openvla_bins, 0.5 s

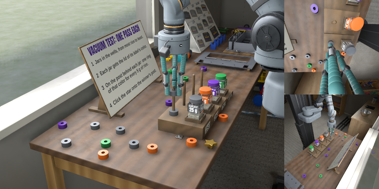R 107 -15 1113, 3 91 41, 95 -16 28, 29. Base. Camera 590, -4 -91 -42

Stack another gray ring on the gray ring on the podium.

129 166 147 128 128 128 47 128 128 128
